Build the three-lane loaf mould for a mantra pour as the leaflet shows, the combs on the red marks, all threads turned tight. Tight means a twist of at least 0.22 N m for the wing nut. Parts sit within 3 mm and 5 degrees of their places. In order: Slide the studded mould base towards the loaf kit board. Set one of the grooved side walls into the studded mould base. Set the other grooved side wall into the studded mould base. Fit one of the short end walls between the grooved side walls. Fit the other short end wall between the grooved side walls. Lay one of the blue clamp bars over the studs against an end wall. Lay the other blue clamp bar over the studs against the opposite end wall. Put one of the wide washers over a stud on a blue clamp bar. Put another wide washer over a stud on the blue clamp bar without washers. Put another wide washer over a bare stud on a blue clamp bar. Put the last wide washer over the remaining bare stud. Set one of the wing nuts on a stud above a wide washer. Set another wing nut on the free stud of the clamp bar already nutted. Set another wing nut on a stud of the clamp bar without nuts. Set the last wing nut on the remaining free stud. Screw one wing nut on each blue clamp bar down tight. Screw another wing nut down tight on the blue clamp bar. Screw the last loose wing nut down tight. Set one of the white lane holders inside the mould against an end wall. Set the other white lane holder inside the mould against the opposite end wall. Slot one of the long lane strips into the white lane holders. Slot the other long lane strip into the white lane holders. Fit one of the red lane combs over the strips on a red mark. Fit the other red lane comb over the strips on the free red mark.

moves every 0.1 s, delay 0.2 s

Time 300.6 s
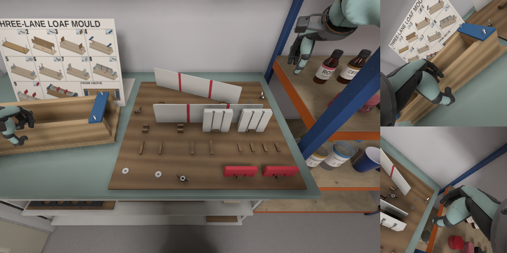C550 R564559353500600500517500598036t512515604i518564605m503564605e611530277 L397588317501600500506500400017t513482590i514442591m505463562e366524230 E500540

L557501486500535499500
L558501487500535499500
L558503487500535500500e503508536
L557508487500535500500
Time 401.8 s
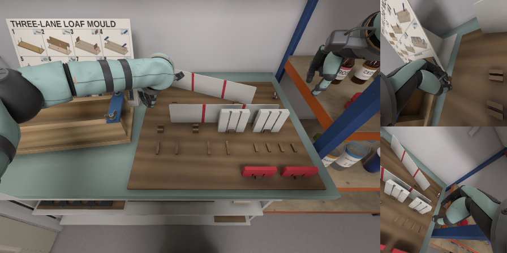C550 R561554326500600500517500598018t513518605i513561605m506536562e618518258 L459604365500600500578500437005t513470604i520452606m506453605e420543303 E500540

L483449497500502500500
L468451495500504500500
L453459493500506500500
L441474491500508500500
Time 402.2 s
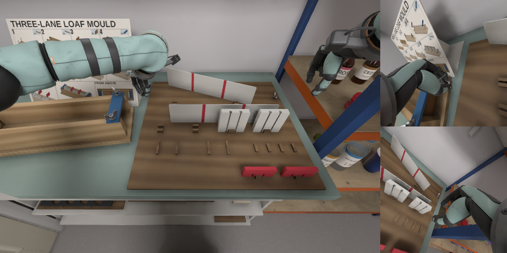C550 R561554326499600500517500598018t513518605i513561605m506536562e618518258 L454585365501600500576500435005t513470604i520452606m506453605e412533299 E500540

L435487491499509501500
L433495491499509501500
L433498491500509500500
L434499491500509500500
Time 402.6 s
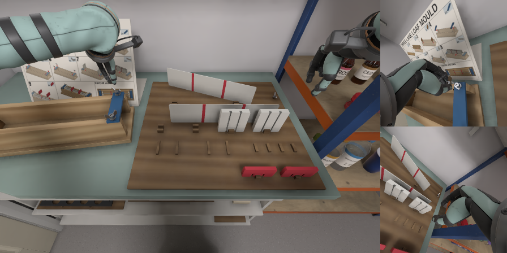C550 R561554326500600500517500598018t513518605i513561605m506536562e618518259 L428576361500600500567500426005t513470604i520452606m506453605e390531286 E500540

L434499491500509500500
L434498490500509500500
L434498490500509501500
L434499491500509501500
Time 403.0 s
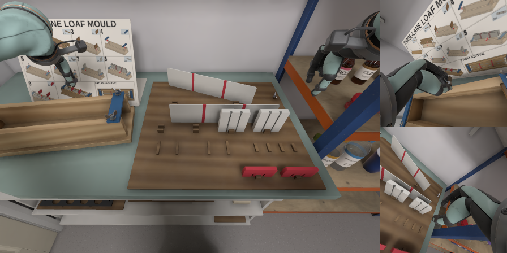C550 R561554326500600500517500598018t513518605i513561605m506536562e618518259 L399576358501600500556500417005t513470604i520452606m506453605e375534269 E500540

L435499491500509501500
L435498491500509500500
L435498491500510500500
L434499491500510501500
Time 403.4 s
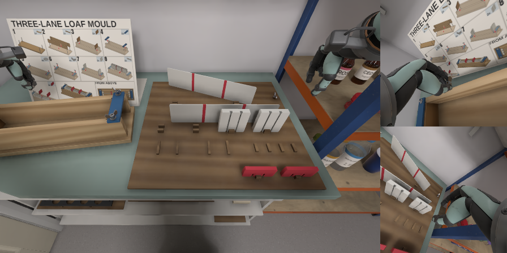C550 R561554326500600500517500598018t513518605i513561605m506536562e618518259 L369576354500600500544500410005t513470604i520452606m506453605e369534258 E500540

L435499491501509501500
L442502491501508501500
L452507493500507502500
L471513495
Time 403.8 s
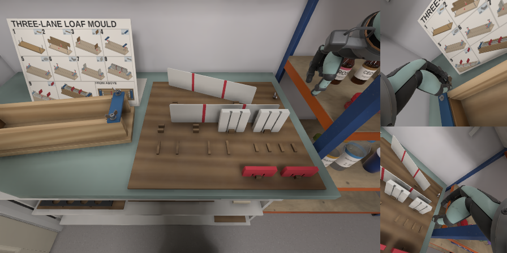C550 R561554326500600500517500598018t513518605i513561605m506536562e618518259 L340576351501600500532500405005t513470604i520452606m506453605e369538259 E500540

L490516497500502501500
L499510499
L502502499
hold
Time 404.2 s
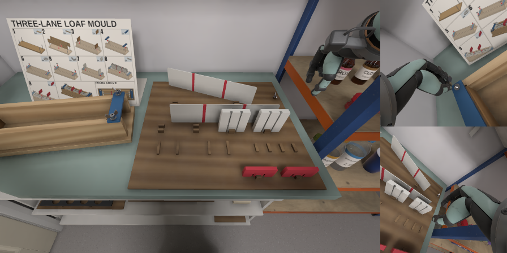C550 R561554326500600500517500598018t513518605i513561605m506536562e618518259 L329582349500600501526501404005t513470604i520452606m506453605e370542262 E500540

hold
hold
hold
hold
hold
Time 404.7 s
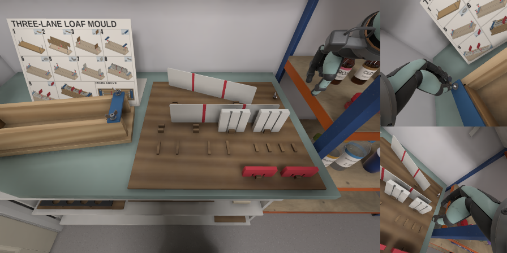C550 R561554326500600500517500598018t513518605i513561605m506536562e618518259 L329583349500600501526501403005t513470604i520452606m506453605e370542262 E500540

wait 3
L502497499e501498503
Le501498503
L502498498
L502498498
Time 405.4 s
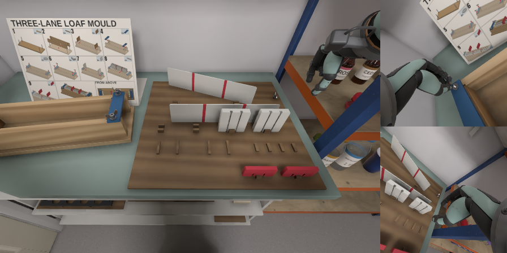C550 R561554326500600500517500598018t513518605i513561605m506536562e618518259 L329582349500600500526501403005t513470604i520452606m506453605e370541262 E500540

hold
hold
L501502499
L501506499
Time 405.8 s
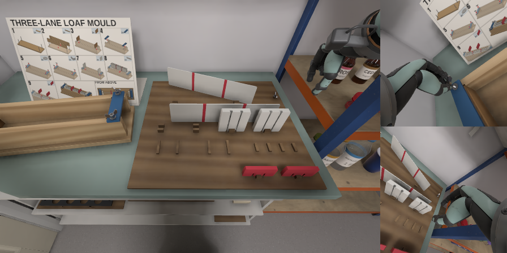C550 R561554326500600500517500598018t513518605i513561605m506536562e618518259 L330582349500600501526501403005t513470604i520452606m506453605e370541262 E500540

L501506499
L501504499
L501503499
L502502498
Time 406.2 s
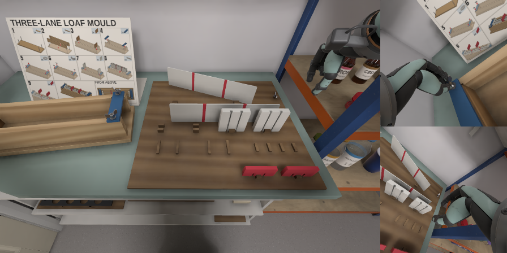C550 R561554326500600500517500598018t513518605i513561605m506536562e618518259 L329585349500600500526501403005t513470604i520452606m506453605e370542262 E500540

hold
hold
hold
L501498499
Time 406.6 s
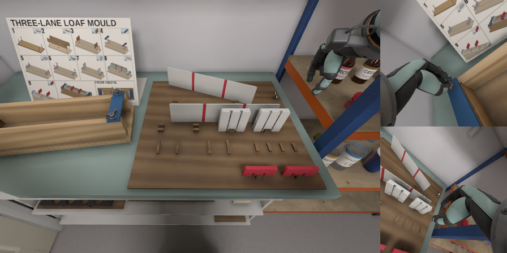C550 R561554326500600500517500598018t513518605i513561605m506536562e618518259 L330586349500600501526501403005t513470604i520452606m506453605e369542261 E500540

hold
L501498499
L501500499
L501501499
L501501499
hold
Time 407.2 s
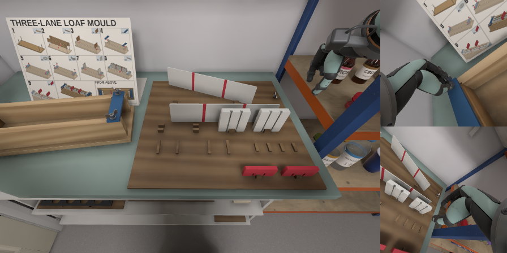C550 R561554326500600500517500598018t513518605i513561605m506536562e618518259 L329587349500600500526501403005t513470604i520452606m506453605e370543262 E500540

hold
Lt501491497i499505498m500504498
Lt500499500i500500501m500501500
Lt500501500i500499500m500499500
Lt500501500i500498500m500498500
Lt500502500i500498499m500497500
Lt500502500i500497500m500497500
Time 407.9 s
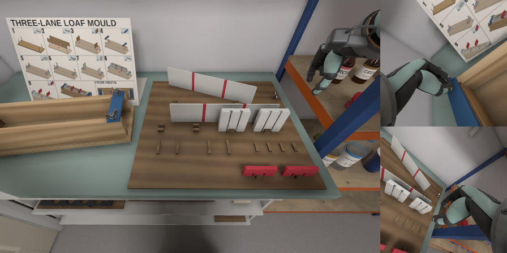C550 R561554326500600500517500598018t513518605i513561605m506536562e618518259 L329587349500600501526501403008t513473605i520452606m506452605e369543262 E500540

Lt500508500i500491500m500489500
Lt500510500i500489500m500489500
Lt500507500
hold
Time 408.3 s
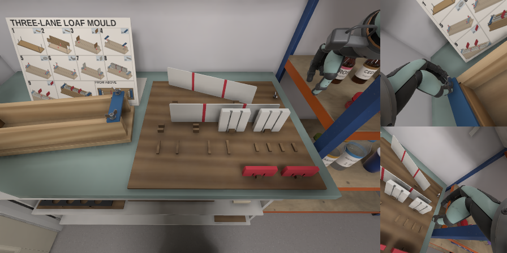C550 R561554326500600500517500598018t513518605i513561605m506536562e618518259 L329588349500600500526501403023t512479605i520444606m506443605e370543262 E500540

hold
hold
L502491499
L503480499500501500500
L510469500500504500500
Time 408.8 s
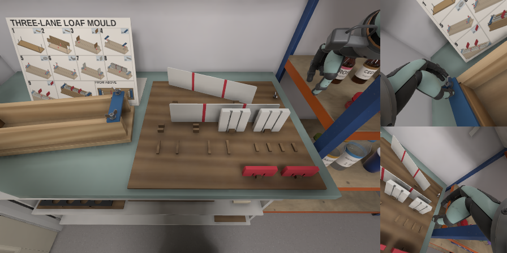C550 R561554326500600500517500598018t513518605i513561605m506536562e618518259 L329587349500600500526501403031t512482605i520439605m506439605e370543262 E500540

L522459502500508500500
L538463505500513500500
L554477509500519500500e500490499
Re499499501 L563490511500523500500e502494501
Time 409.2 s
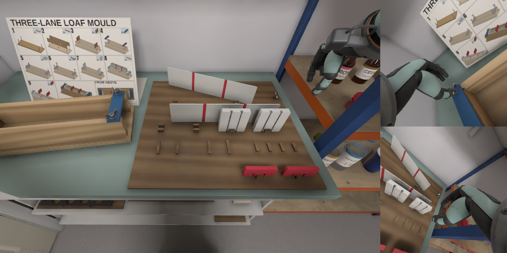C550 R561554326500600500517500598018t513518605i513561605m506536562e618518259 L334576350500600500520500402031t512482605i520439605m506439605e370539261 E500540

L565496511500524499500
L566500511500524499500
L567498512500524499500
L567499511499524499500
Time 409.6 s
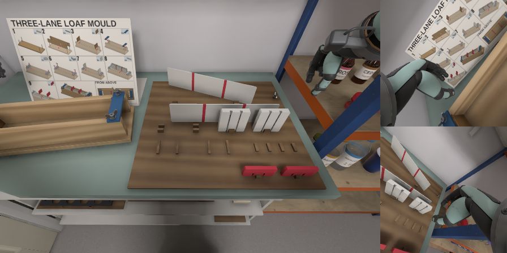C550 R561554326500600500517500598018t513518605i513561605m506536562e618517259 L363570355499600500483500401031t512482605i520439605m506439605e370536262 E500540

L566498511500524499500
L566498512500524499500
L566499512500524499500e522505532
L565499511500524500500
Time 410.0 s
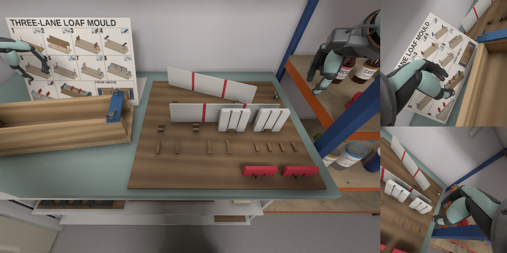C550 R561554326500600500517500598018t513518605i513561605m506536562e618517259 L388570360499600500453500412031t512482605i520439605m506439605e374538268 E500540

L565498510500524500500
L565499511500524499500
L565499511500524499500
L559505510500521500500
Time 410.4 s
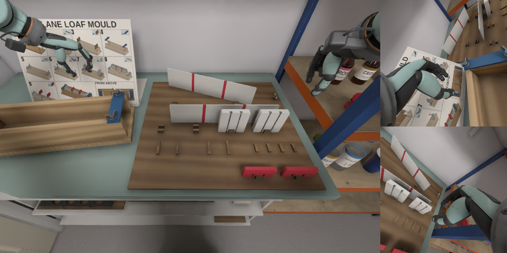C550 R561555326500600500517500598018t513518605i513561605m506536562e618517259 L417570366499600500424499435031t512482605i520439605m506439605e384541283 E500540

L547516507501516500500
L530522504501511500500
L512522501500505500500
L502516499
